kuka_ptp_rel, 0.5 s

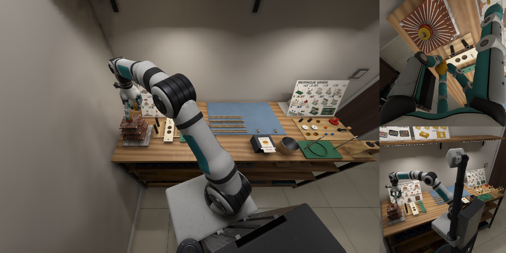R joints -23 39 65 2 75 126, 665 274 1148, 0 4 -100, -23 -97 -4, 15, tips 0 -15 146, 100 -33 140, 8 12 146, -10 14 146, -89 -29 145. Torso joints 746. Base. Camera 14 163 1685, 58 -22 -78, -35 -94 0

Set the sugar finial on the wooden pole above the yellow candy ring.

PTP_REL {A1 -2.71, A2 3.50, A3 -3.25, A4 -0.28, A5 -0.47, A6 8.12}
GRIP(0.1)
SET_thumb({thumb_x 0.0, thumb_y -4.0, thumb_z 3.2})
SET_middle({middle_x 2.6, middle_y 4.2, middle_z 2.8})
SET_ring({ring_x -1.3, ring_y 2.8, ring_z 2.0})
